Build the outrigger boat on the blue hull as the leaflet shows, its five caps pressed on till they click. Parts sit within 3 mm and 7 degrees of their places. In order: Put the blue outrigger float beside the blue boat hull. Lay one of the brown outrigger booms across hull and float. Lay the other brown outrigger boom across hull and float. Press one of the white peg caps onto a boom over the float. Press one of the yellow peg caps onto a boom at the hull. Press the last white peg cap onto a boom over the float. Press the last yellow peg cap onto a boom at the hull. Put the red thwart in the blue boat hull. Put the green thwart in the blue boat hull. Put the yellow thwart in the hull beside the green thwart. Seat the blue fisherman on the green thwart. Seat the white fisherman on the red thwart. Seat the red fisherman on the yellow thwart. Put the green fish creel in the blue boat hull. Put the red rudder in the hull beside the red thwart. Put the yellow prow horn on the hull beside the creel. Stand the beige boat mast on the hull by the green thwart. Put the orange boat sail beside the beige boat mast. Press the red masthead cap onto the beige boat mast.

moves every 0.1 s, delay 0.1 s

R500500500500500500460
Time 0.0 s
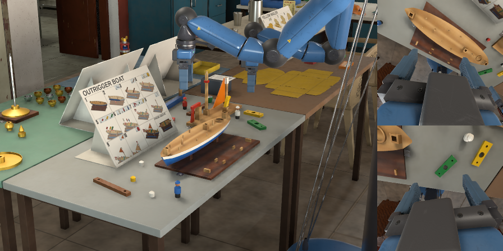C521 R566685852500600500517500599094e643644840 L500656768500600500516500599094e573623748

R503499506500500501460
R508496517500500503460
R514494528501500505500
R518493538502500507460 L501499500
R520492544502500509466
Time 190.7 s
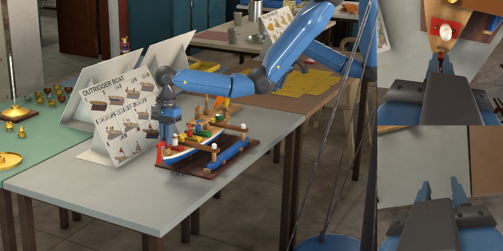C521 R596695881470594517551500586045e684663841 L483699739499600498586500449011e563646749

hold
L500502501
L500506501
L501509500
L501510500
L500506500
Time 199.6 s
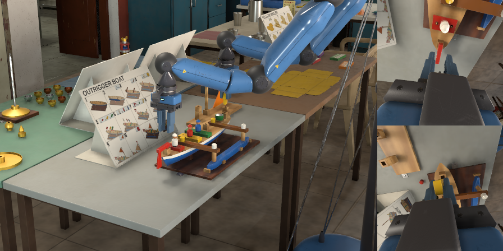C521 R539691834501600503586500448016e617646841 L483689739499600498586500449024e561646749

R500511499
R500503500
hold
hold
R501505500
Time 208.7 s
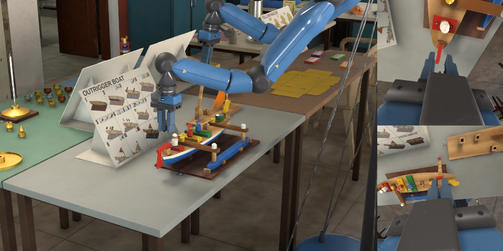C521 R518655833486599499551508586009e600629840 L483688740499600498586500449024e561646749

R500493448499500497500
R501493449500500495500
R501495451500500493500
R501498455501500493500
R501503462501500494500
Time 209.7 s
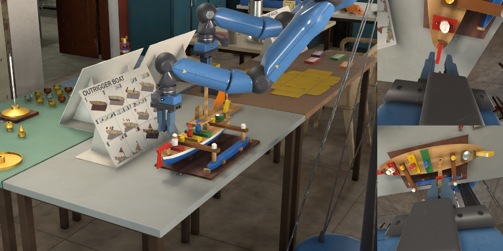C521 R518658800500600499552500586009e593614823 L483688740499600498586500449024e561646749

hold
R501505500501499500500
R502509500
R501509500
R500506501
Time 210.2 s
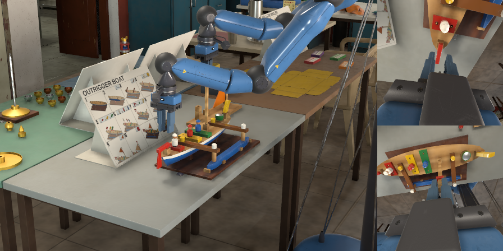C521 R518661800500600500551500586009e594615823 L483688739499600498586500449024e561646749

R500505501
R500504500
R501503500
hold
hold
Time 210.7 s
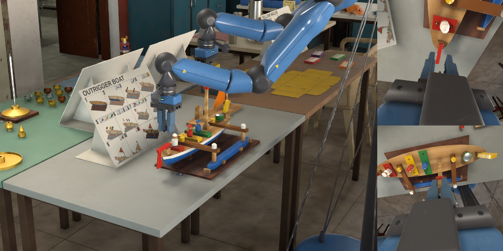C521 R519663800500600500551500586009e594616823 L483688740499600498586500449024e561646749

R500499500
R500500500
R500503500
R500506500
R501508500
R501509500
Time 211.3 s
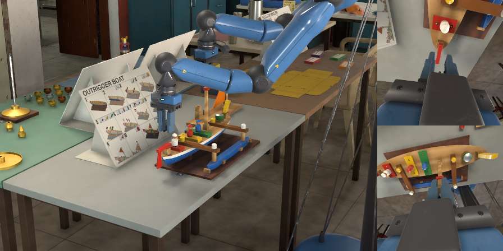C521 R518665800500600500551500586009e595616823 L483688740499600498586500449024e561646749

R500506500
hold
hold
R501500500500500500513
hold
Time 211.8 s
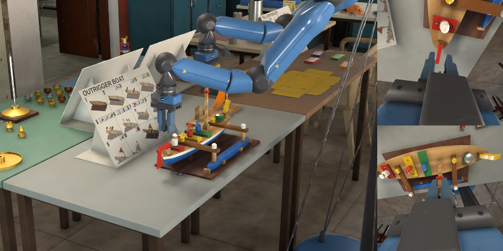C521 R518667800500600500551500586009e595616823 L483688740499600498586500449024e561646749

hold
R500500500
hold
hold
hold
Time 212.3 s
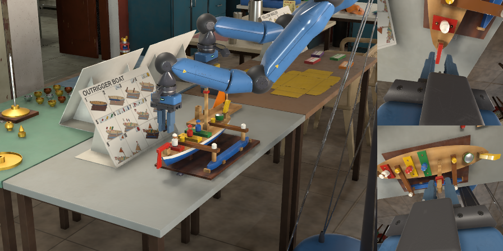C521 R518667800500600500551500586022e595616823 L483688740499600498586500449024e561646749

hold
hold
R500487500
R501475503500499501513
R504475517500494501500
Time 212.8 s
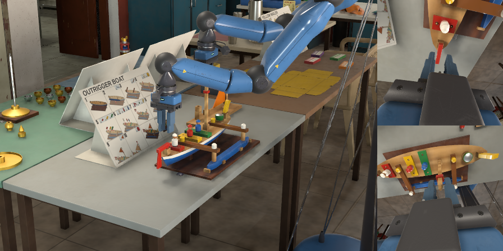C521 R518661800499600500550500586022e594616823 L483689740499600498586500449024e561646749

R507484533500489502500
R507495542499487506500
R507504544499486509487
R507508546500485508500
R508509546502484507500
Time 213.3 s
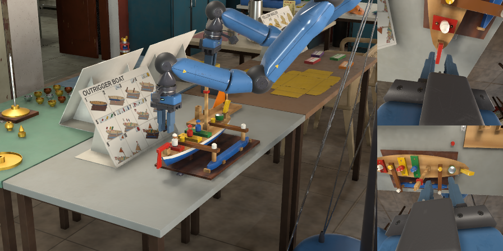C521 R522659822488599498527505596028e602631835 L483688740499600498586500449024e561646749

R508509546503483505500
R508508546504483503500
R509508546505483502500
R509509546505482501500
R509508545505482500500
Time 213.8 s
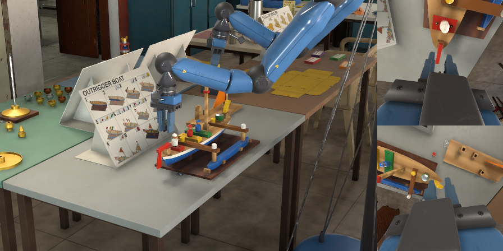C521 R527664847482598500493499600022e610640847 L483688740499600498586500449024e561646749

R510508545505483499500
R510508544505483498500
R509507544505483498500
R510508544504483497500
R510508544503483496500
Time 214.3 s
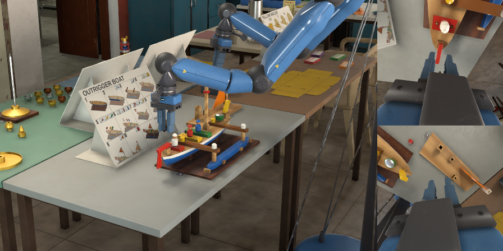C521 R532668870484599502464492593022e613642855 L483688740499600498586500449024e561646749

R510508544503483495500
R511508545502483495500
R511508545501483494500
R511508544500483493500
R511508545500483494500
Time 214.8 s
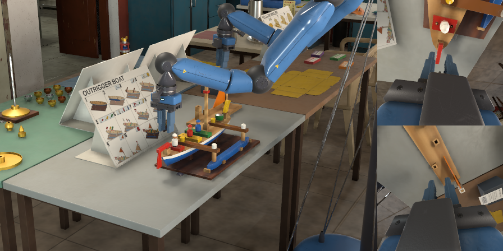C521 R539673897496600501432497574022e613639869 L483688740499600498586500449024e561646749

R510508546500484496500
R509509543500486498500
R509510538500488499513
R506512528500491500500
R504513517500494500500
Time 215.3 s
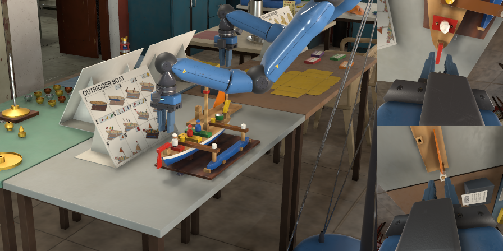C521 R544679919500600499416501554022e612634880 L483688740499600498586500449024e561646749

R502508507501496500500
hold
hold
R500499500
hold
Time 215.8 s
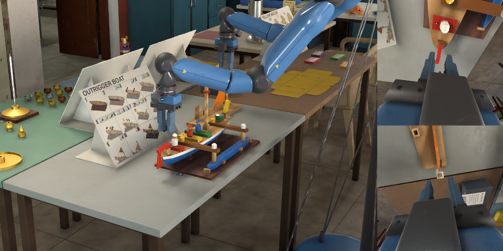C521 R544681921500600500414500551035e613634881 L483688740499600498586500449024e561646749

hold
R500511500
R500522500
R501529499
R501530500500501501500
R500526500
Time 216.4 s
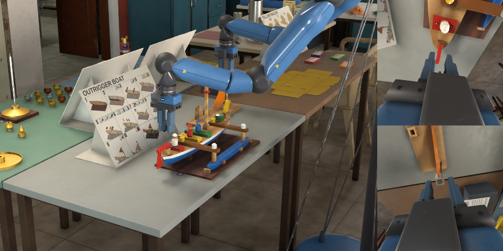C521 R545693921500600500414500552035e614635880 L483688740499600498586500449024e561646749

R500519500
R500510500
hold
hold
R501499499500500500474
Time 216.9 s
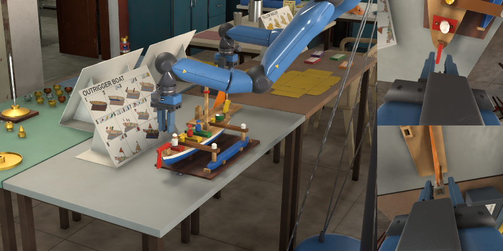C521 R544699921499600500415500552035e614635881 L483688740499600498586500449024e561646749

hold
R500500500
hold
hold
hold
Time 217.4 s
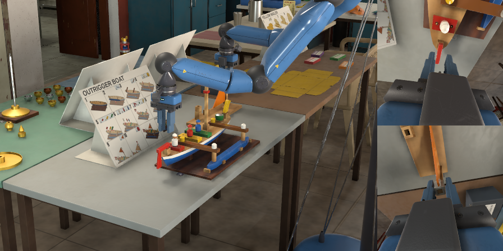C521 R545699921500600500415500552019e614635880 L483688740499600498586500449024e561646749

hold
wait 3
R500480500
R499461497
R492461483
R486468466
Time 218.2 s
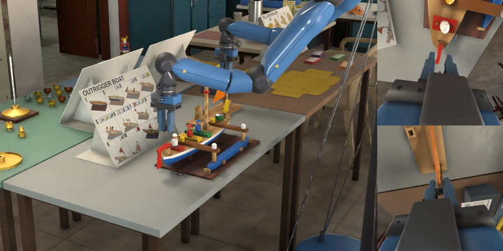C521 R544690920499600500415499552018e614635880 L483688740499600498586500449024e561646749

R485473456
R487475453
R489476453500499502500
R489476454501499505500
R489476454501500509500
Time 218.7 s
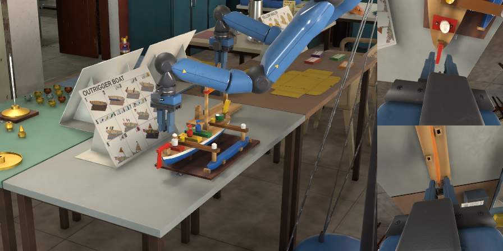C521 R536674895497600501414497551018e610637867 L483689739499600498586500449024e561646749

R489476454501500512500
R488476453501500512500
R488475453500500510500
R488476453499499509500
R488476453498499508500
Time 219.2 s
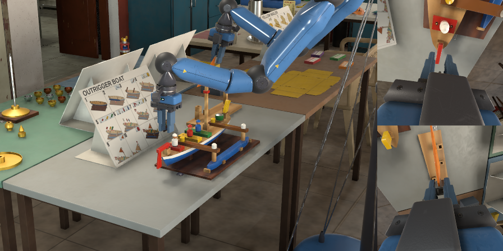C521 R529660869477597503417479551018e612641855 L483688740499600498586500449024e561646749

R488476453497499507500
R489476452497499506500
R490479451497500504500
R490481450496500502500
R490485449496499500500
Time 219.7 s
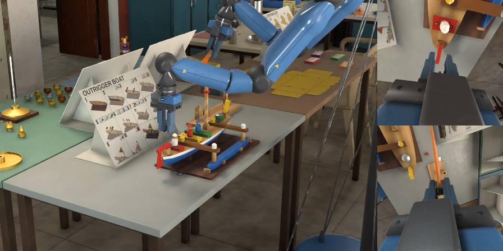C521 R523648842466594498419472552018e607637844 L483688740499600498586500449024e561646749

R490489448497499498500
R491492448498499495500
R492496448498499491500
R493501448500499488500
R495506451501500486500
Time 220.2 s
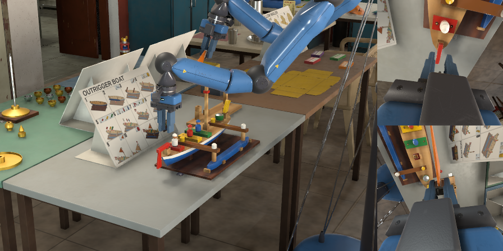C521 R517644813477597494416483551018e598624830 L483688740499600498586500449024e561646749

R499516461502500487500
R503525474503500489500
R506526491502500492500
R506520503501500495500
R505512505
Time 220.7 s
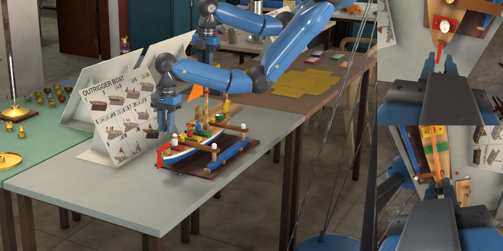C521 R518654798498600498414499551018e593614823 L483689739499600498586500449024e561646749

hold
hold
hold
hold
hold
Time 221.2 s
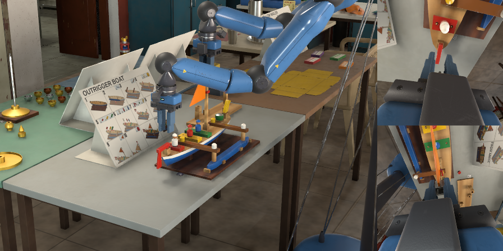C521 R518656799499600498414500551018e594615823 L483688740499600498586500449024e561646749

R500504500
R500509500499499501500
R501509500
R500507500
R500507500
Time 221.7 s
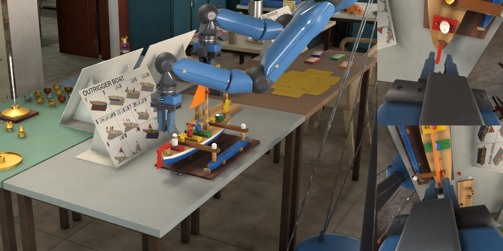C521 R518659799498600497414500550018e595616823 L483688740499600498586500449024e561646749

R500507500
R501507500
R501506500
hold
R500500500
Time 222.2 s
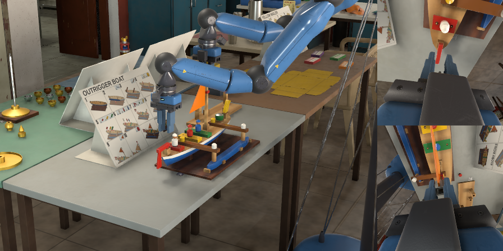C521 R518663799498600497414500550018e595617824 L483688740499600498586500449024e561646749

hold
hold
R500503500
R500507500
R501509500
R501509500
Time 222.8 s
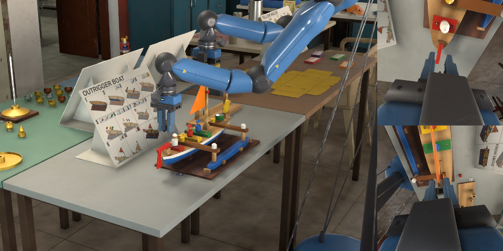C521 R518665799498600497414500550018e595618824 L483688740499600498586500449024e561646749

R500510500
R500510500
hold
hold
R501500501
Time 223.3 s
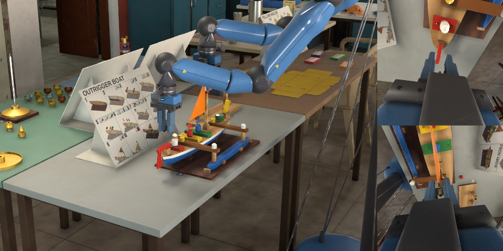C521 R518670799498600497414500550018e596618824 L483688740499600498586500449024e561646749

hold
R500500500
hold
R499500499501500499500
R498500497504500497500
